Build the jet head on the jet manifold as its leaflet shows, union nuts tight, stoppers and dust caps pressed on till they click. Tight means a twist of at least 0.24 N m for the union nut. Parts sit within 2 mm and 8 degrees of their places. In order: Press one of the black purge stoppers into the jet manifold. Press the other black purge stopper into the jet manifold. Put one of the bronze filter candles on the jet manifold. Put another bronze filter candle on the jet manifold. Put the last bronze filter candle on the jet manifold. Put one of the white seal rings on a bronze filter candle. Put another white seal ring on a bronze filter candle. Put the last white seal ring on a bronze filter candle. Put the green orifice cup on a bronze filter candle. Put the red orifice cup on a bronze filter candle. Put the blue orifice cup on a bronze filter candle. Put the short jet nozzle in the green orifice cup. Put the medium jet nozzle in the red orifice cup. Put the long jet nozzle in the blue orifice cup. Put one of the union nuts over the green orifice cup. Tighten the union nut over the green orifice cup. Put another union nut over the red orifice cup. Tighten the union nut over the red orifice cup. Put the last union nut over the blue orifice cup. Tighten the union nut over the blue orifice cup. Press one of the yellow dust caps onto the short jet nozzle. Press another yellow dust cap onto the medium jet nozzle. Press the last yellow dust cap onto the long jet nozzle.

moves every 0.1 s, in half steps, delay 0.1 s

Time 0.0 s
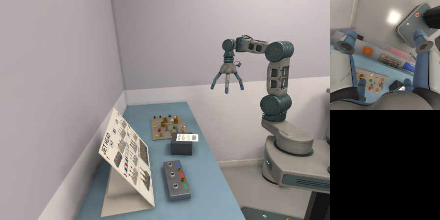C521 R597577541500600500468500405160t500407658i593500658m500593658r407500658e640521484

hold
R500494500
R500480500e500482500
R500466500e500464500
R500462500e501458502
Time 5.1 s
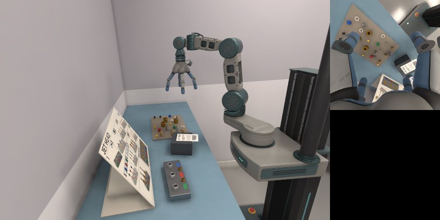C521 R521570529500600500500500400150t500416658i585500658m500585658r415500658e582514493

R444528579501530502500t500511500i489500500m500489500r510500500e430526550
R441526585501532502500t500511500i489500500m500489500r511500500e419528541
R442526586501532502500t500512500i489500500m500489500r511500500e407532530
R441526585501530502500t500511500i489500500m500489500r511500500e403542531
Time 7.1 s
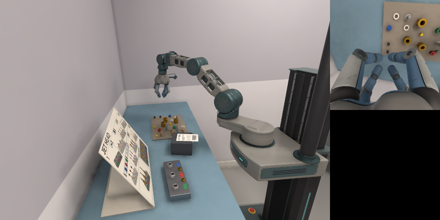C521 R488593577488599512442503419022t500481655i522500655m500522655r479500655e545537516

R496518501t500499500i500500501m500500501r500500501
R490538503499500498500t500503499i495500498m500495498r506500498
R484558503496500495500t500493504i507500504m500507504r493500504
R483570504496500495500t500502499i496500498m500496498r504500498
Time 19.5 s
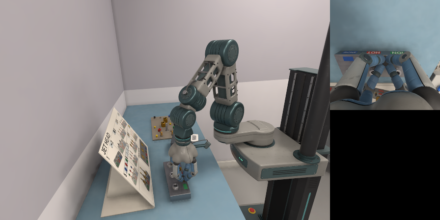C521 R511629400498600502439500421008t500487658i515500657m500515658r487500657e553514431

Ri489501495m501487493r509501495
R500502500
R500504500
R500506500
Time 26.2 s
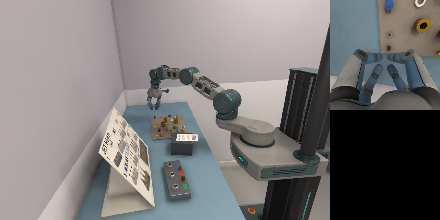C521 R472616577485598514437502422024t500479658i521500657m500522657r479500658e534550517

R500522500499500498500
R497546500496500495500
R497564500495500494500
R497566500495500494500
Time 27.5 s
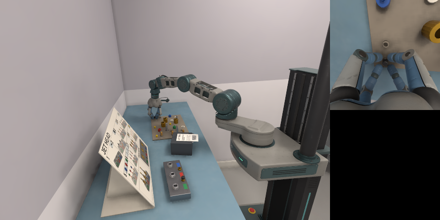C521 R472635577489599511437502422024t500479658i521500657m500522657r479500658e530561520

Rt500505500i496500500m500495500r506500500
Rt500505500i496500500m500495500r506500500
Rt500505500i496500500m500495500r506500500
Rt500505500i495500500m500495500r506500500
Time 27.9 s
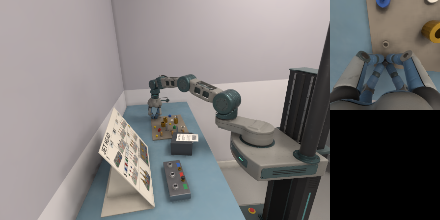C521 R472635577489599511437502422013t500484658i517500657m500516657r485500658e530561520

Rt500502498i497500498m500497498r504500497
Rt500506496i491500495m500491495r510500494
Rt500509494i486500491m500485491r515500490
Rt500510495i485500492r515500491
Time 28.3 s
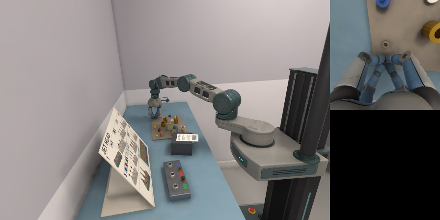C521 R472635577490599510437502422010t500486657i516500657m500515658r487500658e530561520

hold
hold
R500488500
R500472500
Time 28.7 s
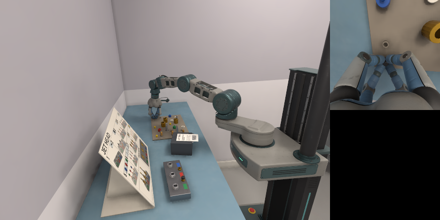C521 R472635577489599511437502422008t500487657i515500657m500514657r488500657e530561520

R500452497
R502438487
R507428465496500498500
R512424440491500492500
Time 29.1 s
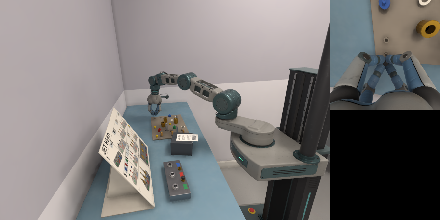C521 R472627576489599511437502422008t500487657i515500657m500514657r488500657e531557519

R516436418485500486500
R520456401486500483500
R524472393490500488500e523424446
R526480386496498495500e538414436
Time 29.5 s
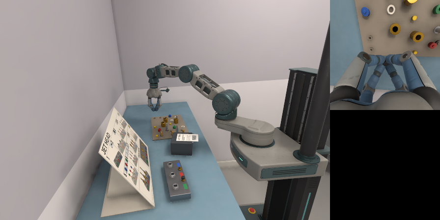C521 R476614560497600503437500422008t500487657i515500657m500514657r488500657e533544511

R529490386
R527496384500500500500
R526498386500500500500
R526498386
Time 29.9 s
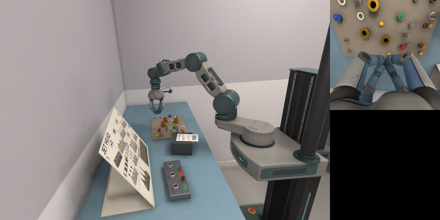C521 R481611536498600502437500422008t500487657i515500657m500514657r488500657e541527497

R524500387500500500500
R524500387
R527500387500498500500
R526500388
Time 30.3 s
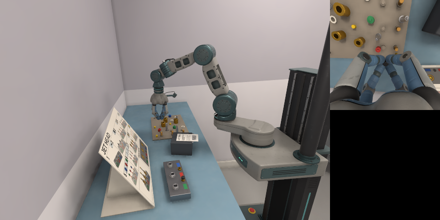C521 R487611512497600503437501422008t500487657i515500657m500514657r488500657e550518483

R526500388500500500500
R524500387500500500500
R524498387m501485492
R526500388500498500500
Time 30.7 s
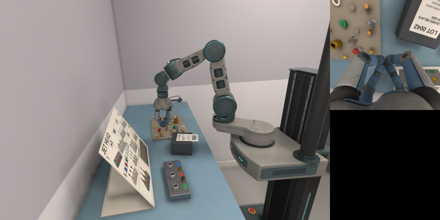C521 R492611488496600504438501422008t500487657i515500657m500514657r488500657e558514471

R526500388
R524500387500500500500
R524500387500500500500
R524500387
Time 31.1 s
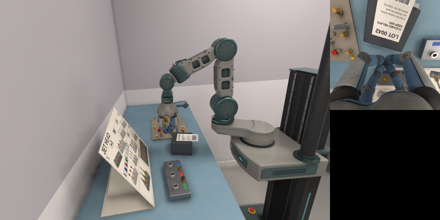C521 R498611464495600505438501421008t500487657i515500657m500514657r488500657e565513462

R524500390501498502500
R524502390
R524504390
R524506395500500500500
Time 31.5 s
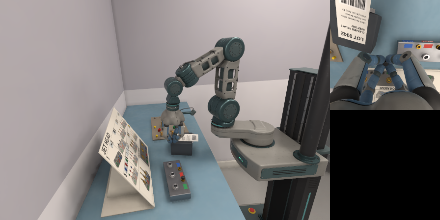C521 R503611441494600506439501421008t500487657i515500657m500514657r488500657e568513455

R519506418
R513506441
R510510457
R507512462
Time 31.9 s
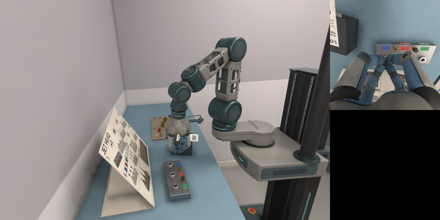C521 R507612423493600507439501421008t500487657i515500657m500514657r488500657e567513448

R506510474
R502504487
R500502497
hold
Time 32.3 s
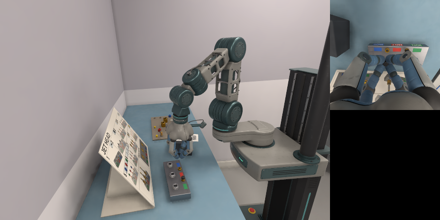C521 R508614417494600506439501421008t500487657i515500657m500514657r488500657e566513445

hold
R500500500
Rt500508496m501485491r514500492
R502500499501500502500
hold
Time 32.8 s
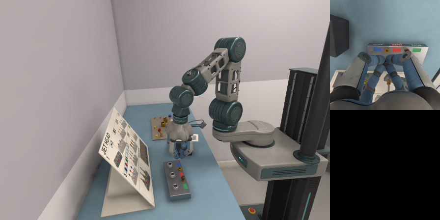C521 R508614417493600506439501421008t500487657i515500657m500514657r488500657e566513445

hold
hold
R498524501
R498546501
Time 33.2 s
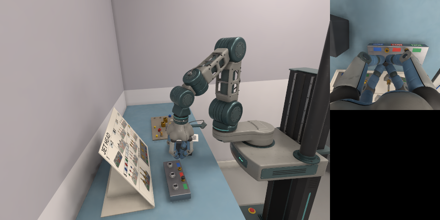C521 R508615417493600507439501421008t500487657i515500657m500514657r488500657e566513445

R500552500
R501546502m501485492
R501534502m501485492
R500522500m501485492
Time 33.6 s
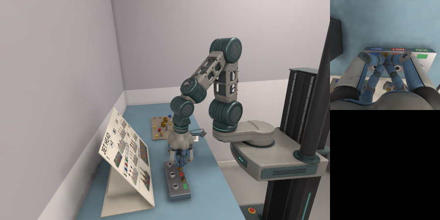C521 R508625417493600507439501421008t500487657i515500657m500514657r488500657e560513441

R500510500m501485491
Rm501485491
Rm501485491
Rm501485492
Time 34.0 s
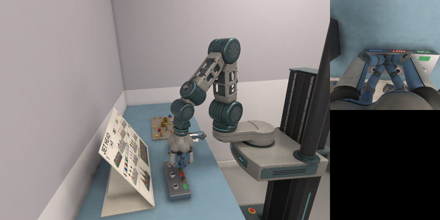C521 R508627417493600507439501421008t500487657i515500657m500514657r488500657e558513440

Rm501485492
R500500500m501485492
R500502500m501485492
R500506500m501485492
R500508500m501485492
R500506500m501485492
R502506499m501485492
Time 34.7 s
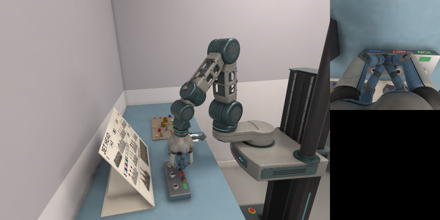C521 R508628417493600507439501421008t500487657i515500657m500514657r488500657e557513439

Ri485501492m501485492
R500504500m502485492
Rm502485492
R500500500m502485492
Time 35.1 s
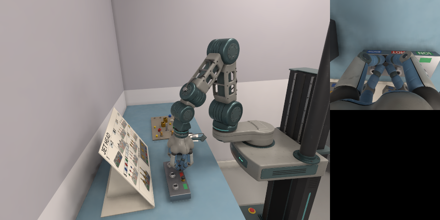C521 R509629417493600507439501421008t500487657i515500657m500514657r488500657e557514439

Rm502485492
Rm502485492r514501493
R500502500i485501492m502485492r514501493
R500504500i485501492m502485492r514501493
R500506500i486501492m502485492r514501492
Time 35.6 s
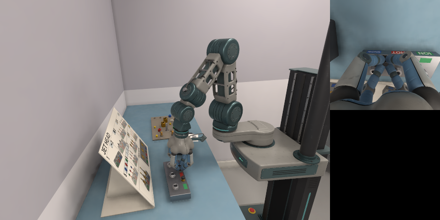C521 R509630417493600507439501421008t500487657i515500657m500514657r488500657e557514439

R500508500i486501492m502485492r514501492
R500512500i486501492m502485492r514501492
R500514500i486501493m502485492r514501492
Ri486501493m502485492r514501492
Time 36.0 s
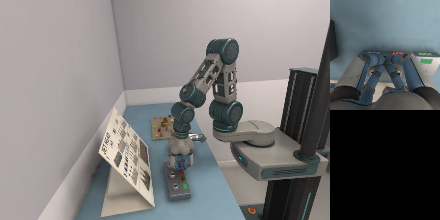C521 R509630417493600507439501421008t500487657i515500656m500514657r488500657e556514438

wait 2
R498508501t500505498i493500497m500493497r508500496
R498502501t500499500i501500500m500501500r500500501
Rt500498500i502500500m500502500r498500500
Rt500496500i504500500m500504500r496500500
R500502500t500494500i506500500m500506500r492500499
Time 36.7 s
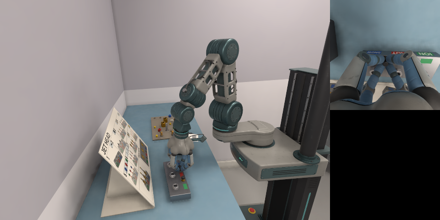C521 R509630417493600507439501421012t500485657i517500656m500516657r486500658e556514438

Rt500493500i507500500m500507500
Rt500496500i508500501m500503500
Ri508500502
hold
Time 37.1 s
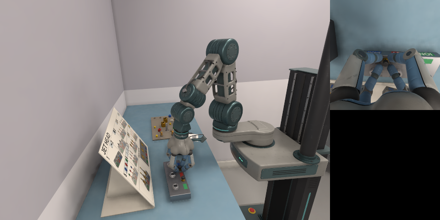C521 R508630417493600507439501421024t500479657i523500656m500522657r479500657e556514438

Ri506500503m500500501
R500502500
R500496500
R500484500i506500503
R501468502i504500502
R500450506i495500500
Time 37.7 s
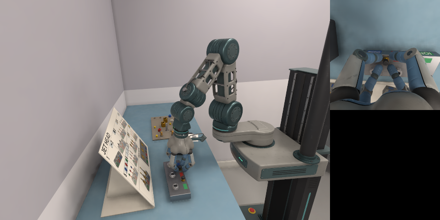C521 R508629417493600507439501421024t500479657i528500658m500522658r479500657e557513439

R504442526499498498500i493500499
R508444556499496498500
R512454585500494497500
R515468603499492496500e547504567
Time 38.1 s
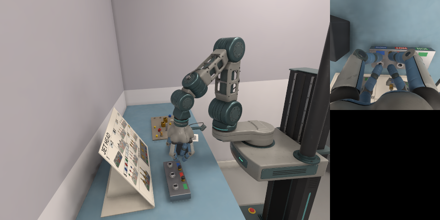C521 R509618422493600506440500420024t500479657i523500658m500522658r479500657e567513448

R516482610499492496500i499500499
R517488615499492496500
R517494615499492496500
R517498615497492497500
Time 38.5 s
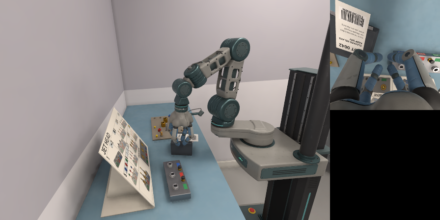C521 R513613445495600504445501416024t500479657i521500658m500522658r479500657e577514461

R517500615499492498500
R517500615500492497500
R515500613500492497500
R517502615499492496500
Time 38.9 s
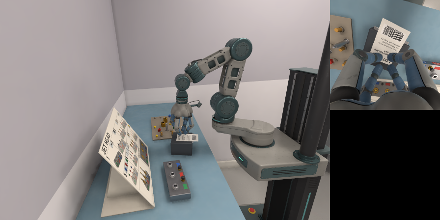C521 R516612469497600502451500413024t500479657i521500657m500522658r479500657e582514468

R518504613499492496500
R517504612499492498500
R513506602500492500500
R512510587500494500500
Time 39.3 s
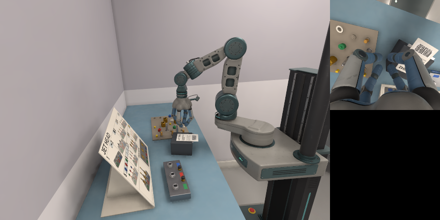C521 R519613493499600500456500410024t500479657i521500657m500522658r479500657e580513475

R508512564502496499500
R507514542502498499500
R504512520
R501506507500500500500
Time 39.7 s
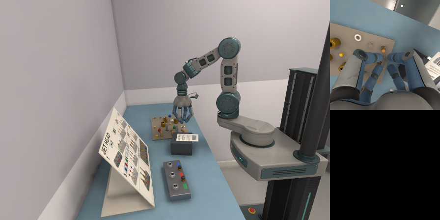C521 R522615508500600500460500409024t500479657i521500657m500522658r479500657e577513481

hold
hold
hold
hold
hold
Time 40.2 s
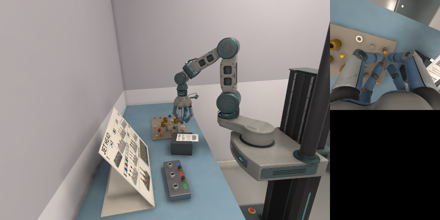C521 R522616509500600500460500409024t500479657i521500657m500522658r479500657e576513481

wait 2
R500518500
R500538500
R500554500
R500558500
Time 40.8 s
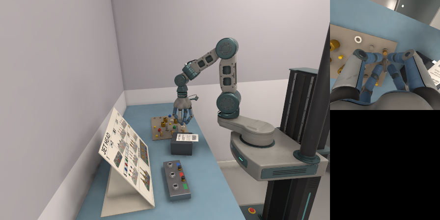C521 R522620509500600500460500409024t500479657i521500657m500522658r479500657e574513483

R502550499
R502536499
R500524500
R500518500
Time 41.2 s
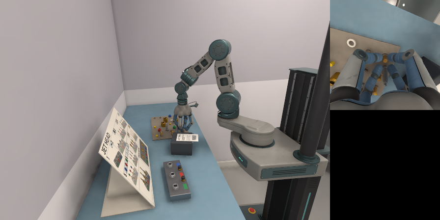C521 R522631509500600500460500409024t500479657i521500657m500522658r479500657e567514486

R500510500
hold
hold
Rt500504500i496500500m500494499r504500500
hold
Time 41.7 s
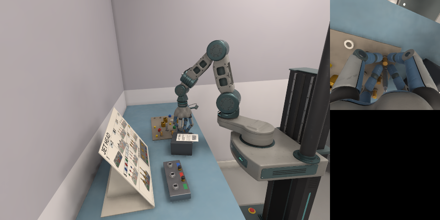C521 R522633509500600500460500409024t500479657i521500657m500522658r479500657e565515487

Ri496500501m500494500
Rt500504500i495500500m500495500r504500500
Rt500504500i495500500m500496500r504500500
Ri494500500m500495500
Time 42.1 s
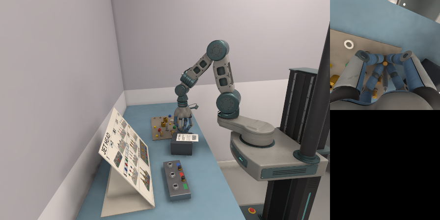C521 R522633509500600500460500409013t500483657i517500658m500515657r482500657e565515487

Ri495500500m500499500r504500500
Rt500499500i500500499r504500500
Rt500501500i497500499m500497499r501500500
Rt500505498i491500496m500491496r506500497
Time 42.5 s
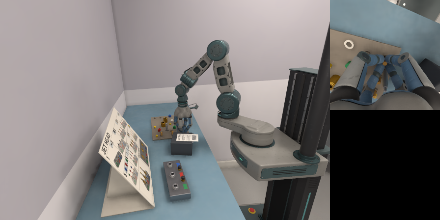C521 R522633509500600500460500409010t500485657i514500659m500514658r486500658e565515487

Rt500508496i486500493m500487493r509500494
Rm500488494r510500494
hold
hold
